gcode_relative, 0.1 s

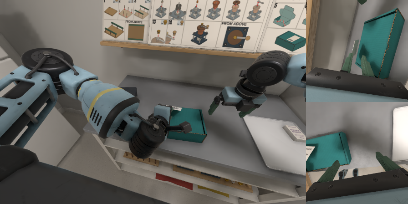R 521 -199 181, 15 1 -99, 11 -99 1, 110. L 473 23 169, 86 -21 -46, -48 -4 -87, 26. Base. Head 14 44. Camera 170 20 515, 70 17 -69, 24 -97 0

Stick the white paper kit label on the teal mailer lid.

T1 G91 G1 X0.0 Y0.0 Z0.0 A0.0 B0.0 C0.0 S110.0
T2 G91 G1 X1.1 Y-13.6 Z-1.7 A-0.2 B-2.2 C3.0 S14.7
